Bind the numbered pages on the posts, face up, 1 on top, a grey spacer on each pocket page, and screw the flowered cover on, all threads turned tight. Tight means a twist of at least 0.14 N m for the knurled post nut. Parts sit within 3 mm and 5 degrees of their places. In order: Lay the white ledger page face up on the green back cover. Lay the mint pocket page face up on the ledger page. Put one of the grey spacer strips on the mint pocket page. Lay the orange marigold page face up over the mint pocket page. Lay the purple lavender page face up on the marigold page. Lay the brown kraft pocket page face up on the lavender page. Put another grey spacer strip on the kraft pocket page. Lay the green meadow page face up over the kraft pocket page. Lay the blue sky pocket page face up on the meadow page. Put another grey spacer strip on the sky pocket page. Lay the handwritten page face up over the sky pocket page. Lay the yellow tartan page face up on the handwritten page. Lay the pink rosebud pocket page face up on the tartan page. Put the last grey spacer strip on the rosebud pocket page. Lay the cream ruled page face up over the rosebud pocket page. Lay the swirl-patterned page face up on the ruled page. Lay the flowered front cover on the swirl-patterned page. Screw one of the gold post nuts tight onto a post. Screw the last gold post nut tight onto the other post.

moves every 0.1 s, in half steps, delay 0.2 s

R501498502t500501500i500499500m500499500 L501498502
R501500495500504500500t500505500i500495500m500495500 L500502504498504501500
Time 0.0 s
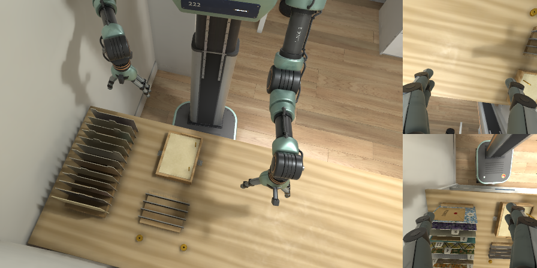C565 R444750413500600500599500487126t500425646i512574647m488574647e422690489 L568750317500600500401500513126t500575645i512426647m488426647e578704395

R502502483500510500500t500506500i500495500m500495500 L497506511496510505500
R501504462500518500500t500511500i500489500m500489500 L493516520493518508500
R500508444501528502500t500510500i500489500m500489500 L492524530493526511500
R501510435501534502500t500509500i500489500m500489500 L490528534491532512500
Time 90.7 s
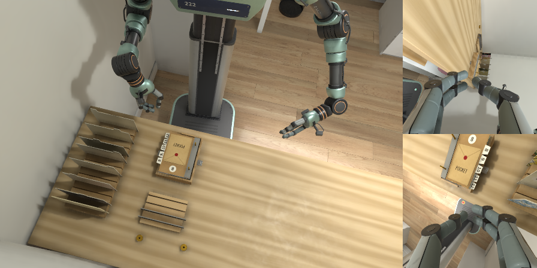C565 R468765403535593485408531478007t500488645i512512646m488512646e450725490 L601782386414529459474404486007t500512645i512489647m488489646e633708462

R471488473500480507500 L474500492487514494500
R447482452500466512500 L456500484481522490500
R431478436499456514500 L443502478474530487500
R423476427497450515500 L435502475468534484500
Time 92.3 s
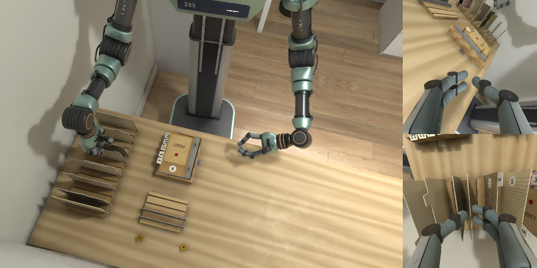C565 R420764358502600505475505403007t500488645i512512646m488512646e436717433 L554785369415552507475448582007t500512645i512489647m488489646e606724440

R502498503498500501500 L429500477465538483500
L430500478465536483500
L430500478465536483500
L433500481467536482500
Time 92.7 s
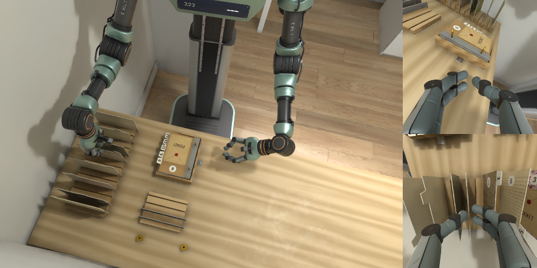C565 R420764358501600504476504403007t500488645i512512646m488512646e436717433 L539785364425565515495473596007t500512645i512489647m488489646e592727433

L438500481469534483500
L454500485477524488500
L470500492484516493500
L485500497491510496500
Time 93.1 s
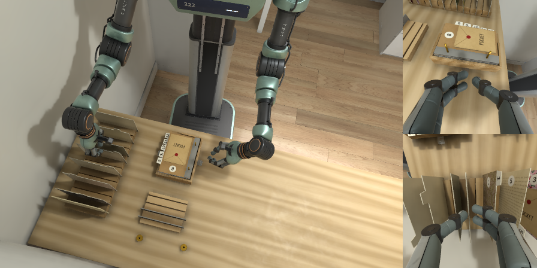C565 R420764358501600504476504403007t500488645i512512646m488512646e436717433 L526786359437576516518495598007t500512645i512489647m488489646e576726428

hold
hold
hold
hold
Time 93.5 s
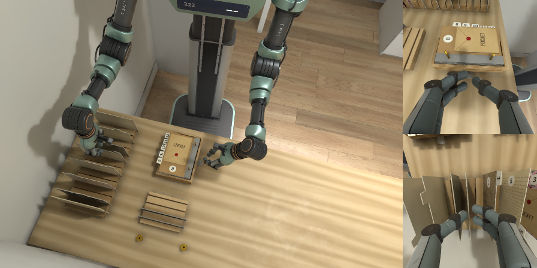C565 R420764358501600504476504403007t500488645i512512646m488512646e436717433 L523786358440579515524500597007t500512645i512489647m488489646e571726427

L502498503
L505498504
hold
hold
hold
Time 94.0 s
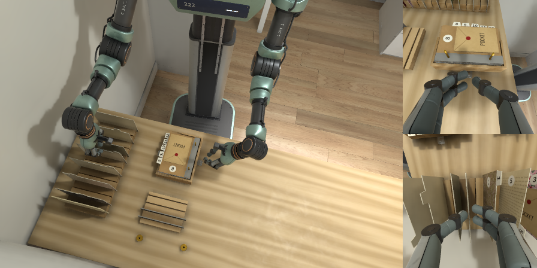C565 R420764358501600504476504403007t500488645i512512646m488512646e436717433 L523786358440579515524500597007t500512645i512489647m488489646e571726427

R500510504
R500522507
R501536509500498500500
R501540509
R502536508t500503499i500498499m500497499
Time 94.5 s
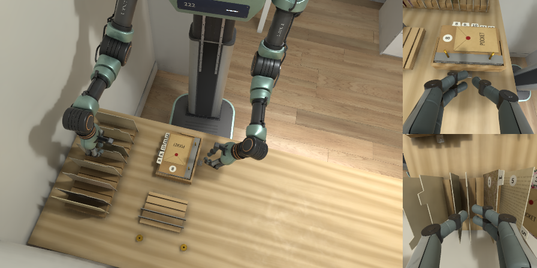C565 R419767358501600504476504403007t500488645i512512646m488512646e436718433 L523786358440579515524500597007t500512645i512489647m488489646e571726427

R501526506t500502500i500497500m500497500
R502512503t500503500i500496500m500496500
R502502503t500503501m500496501
Rt500503501i500496500m500496500
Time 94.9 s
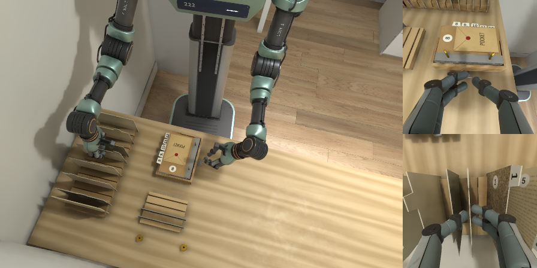C565 R419774360501600504477504403004t500489644i512510646m488510646e437719435 L523786358440579515524500597007t500512645i512489647m488489646e571726427

R501494502t500504500i500496500m500496500
R501480502t500507496i500495497m500494497
R505460501499500498500t500516491i500488494m500487493
R525444495496500486500t500522486i500483491m500482490
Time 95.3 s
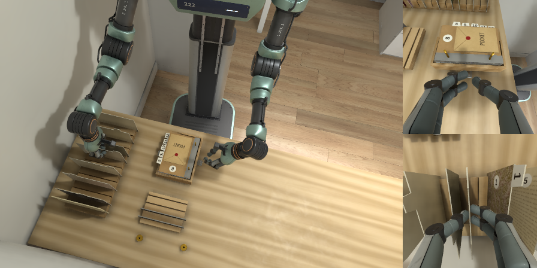C565 R419775360501600504477504403000t500491646i512508647m488508647e437719435 L523786358440579515524500597007t500512645i512489647m488489646e571726427

R550440487496502472500m500483491
R573446478493502460500t500521488i500483492
R591456473490502450500m500483491
R597460472488504447500
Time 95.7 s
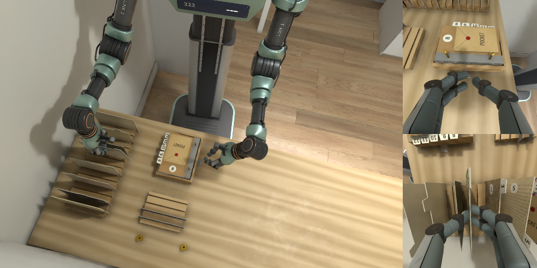C565 R425765358510599502477504403000t500494644i512506646m488506646e435718434 L523786358440579515524500597007t500512645i512489647m488489646e571726427

R600462472488506444500
R599466475493508444500
R595474480498514445500
R581488492509522451500
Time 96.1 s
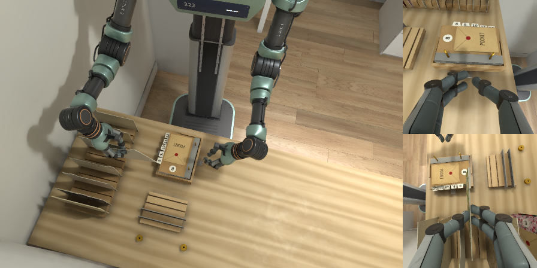C565 R445756352545589494476506403000t500494644i512506646m488506646e435717432 L523786358440579515524500597007t500512645i512489647m488489646e571726427

R563502505520528458500
R541512515530532469500
R526520522537532476500
R520526526541532479500
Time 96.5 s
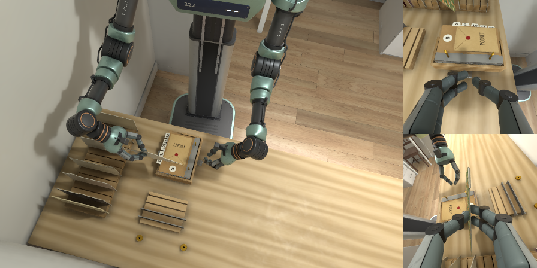C565 R463753350572569490467522408000t500494644i512506646m488506646e438718433 L523786358440579515524500597007t500512645i512489647m488489646e571726427

R517526525542534480500
R515526526542534480500
R515526526542532480500
R516528528542532480500
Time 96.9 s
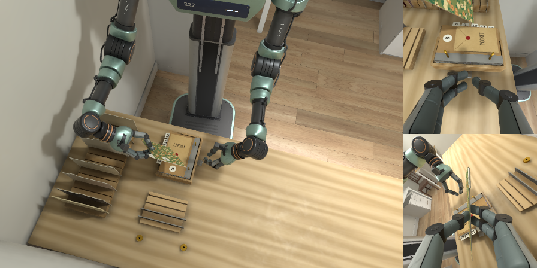C565 R467758354580559490453553429000t500494644i512506646m488506646e439721438 L523786358440579515524500597007t500512645i512489647m488489646e571726427

R518528527542534480500
R518532527542534480500
R518536527542532480500
R517538525540530481500
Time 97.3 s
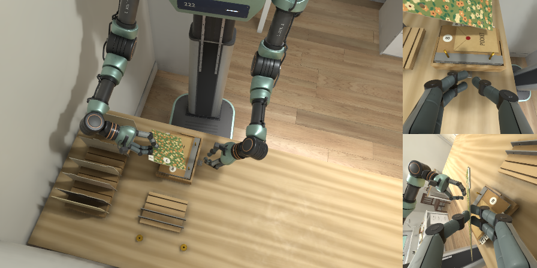C565 R471764359585551487449577462000t500494644i512506646m488506646e439723444 L523786358440579515524500597007t500512645i512489647m488489646e571726427

R516538523538530482500
R511530519530524487500
R508520514519516493500
R505510509510508497500
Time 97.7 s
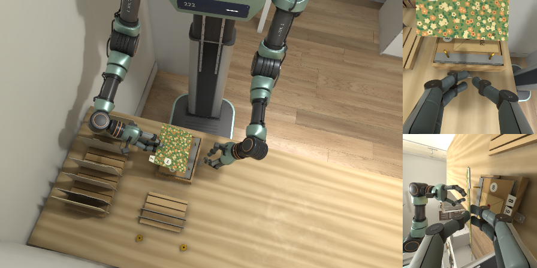C565 R474772364588543481455590498000t500494644i512506646m488506646e441725450 L523786358440579515524500597007t500512645i512489647m488489646e571726427

hold
Ri500482491
hold
R503498501
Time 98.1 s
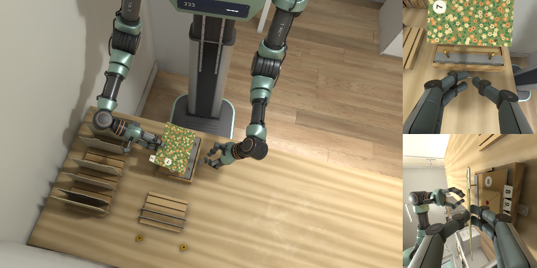C565 R475775366588542479459591510000t500494644i512506646m488506646e442726452 L523786358440579515524500597007t500512645i512489647m488489646e571726427

R512502500
R521508497498498501500
R523512496
R520514495
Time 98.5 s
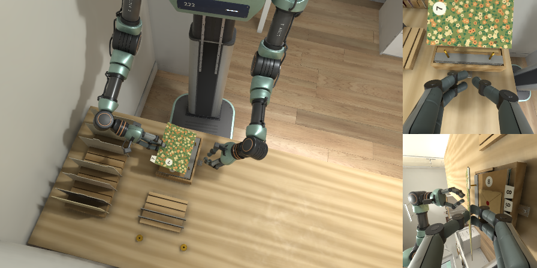C565 R476775366588542479459591510000t500493644i512506646m488506646e442726452 L523786358440579515524500597007t500512645i512489647m488489646e571726427

R511516498498500501500
R503516501499500503500
R499514503501500506500
R499512503502500508500
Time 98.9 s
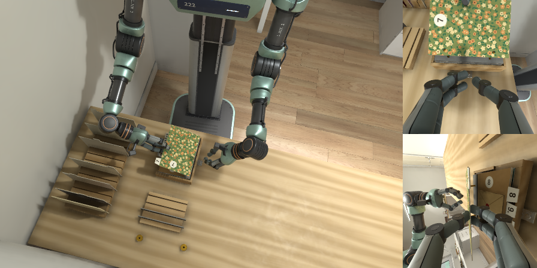C565 R480779365588543479458590509000t500493644i512506646m488506646e445726450 L523786358440579515524500597007t500512645i512489647m488489646e571726427

R499508503501500506500
R501502502500500504500
hold
hold
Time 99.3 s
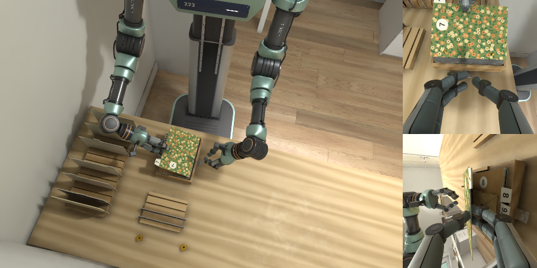C565 R479782365586546480455589510000t500494644i512506646m488506646e446726449 L523786358440579515524500597007t500512645i512489647m488489646e571726427

R499508503501500506500
R498518504503500512500
R498526504505502516500
R498530504505502520500
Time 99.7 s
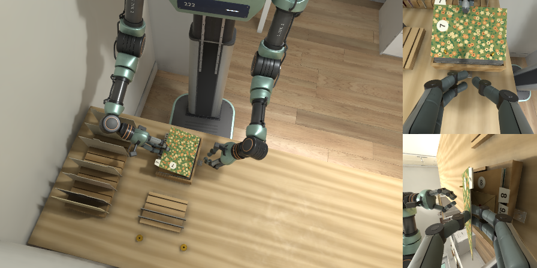C565 R479783365584550480451587510000t500494644i512506646m488506646e446726449 L523786358440579515524500597007t500512645i512489647m488489646e571726427

R498528504504500519500
R497522502504500514500t500515492i500486493m500487494
R498514501503500510500t500505498i500495498m500495498
Rt500499500i500500499m500500499
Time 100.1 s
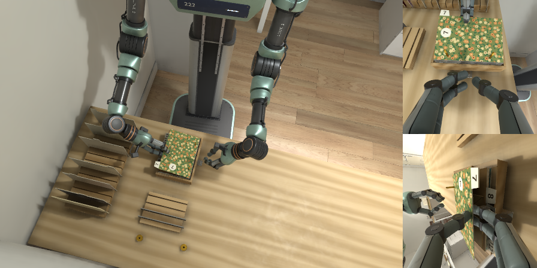C565 R479789365578559481442581513000t500494644i512507646m488506646e449727449 L523786358440579515524500597007t500512645i512489647m488489646e571726427

Rt500497500i500501499m500501499
Rt500496500i500502499m500502499
hold
hold
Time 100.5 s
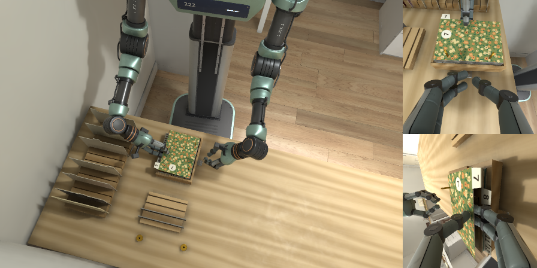C565 R478791365576563482439578514001t500491644i512509647m488509647e449727449 L523786358440579515524500597007t500512645i512489647m488489646e571726427

hold
R498496504t500501500
R487494505501500506500i500501500
R474486508504502511500
R473456509503500510500
